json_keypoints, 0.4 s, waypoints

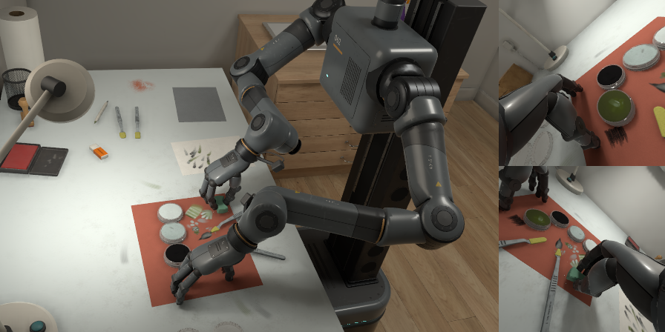R 480 183 28, 0 0 -100, 100 8 0, 15, tips 17 32 124, 25 63 125, 6 62 125, -13 40 65. L 564 404 14, 2 0 -100, -100 -7 -2, 96, tips 18 9 122, 29 -106 123, 6 -107 124, -18 -107 121. Camera 742 1030 854, -28 -73 -62, -96 26 12
{"right": {"points": [479.7, 182.4, 147.5, 462.3, 181.1, 27.6, 496.8, 184.0, 27.5], "thumb": [16.8, 31.5, 124.1], "index": [25.0, 63.0, 124.9], "middle": [5.6, 62.3, 124.9], "ring": [-13.1, 40.1, 65.1]}, "left": {"points": [561.1, 403.5, 134.4, 506.2, 399.9, 13.0, 621.9, 408.2, 15.9], "thumb": [17.9, 9.1, 122.0], "index": [29.1, -106.0, 123.5], "middle": [5.6, -106.8, 124.3], "ring": [-18.0, -107.0, 121.0]}}

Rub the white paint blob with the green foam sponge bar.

{"right": {"points": [498.9, 176.2, 139.9, 488.8, 175.1, 19.9, 508.8, 176.7, 19.9], "thumb": [16.6, 34.9, 123.4], "index": [24.9, 60.6, 124.4], "middle": [5.6, 60.0, 123.8], "ring": [-13.2, 40.5, 64.7]}, "left": {"points": [560.6, 403.4, 131.6, 506.4, 400.4, 9.9, 622.1, 407.7, 13.4], "thumb": [17.8, 7.3, 122.1], "middle": [5.6, -106.9, 124.6]}}
